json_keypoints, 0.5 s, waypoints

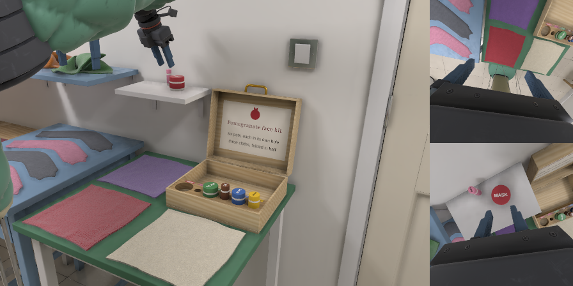R 869 99 1149, 40 -8 -91, -22 -98 -1, 39. L 566 158 1184, 1 0 -100, 1 -100 0, 110. Base. Camera -117 -612 1337, 82 44 -37, 47 -88 1
{"right": {"points": [821.6, 108.8, 1258.3, 876.0, 127.6, 1148.9, 862.8, 69.7, 1148.5]}, "left": {"points": [565.1, 158.4, 1303.8, 566.3, 93.5, 1183.7, 565.1, 223.5, 1183.9]}, "base": [0.0, 0.0, 0.000]}

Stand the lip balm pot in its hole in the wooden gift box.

{"right": {"points": [879.6, 143.9, 1242.3, 934.8, 171.7, 1135.7, 935.1, 115.3, 1136.0]}, "left": {"points": [564.8, 158.6, 1303.7, 565.9, 93.6, 1183.7, 564.8, 223.6, 1183.7]}}
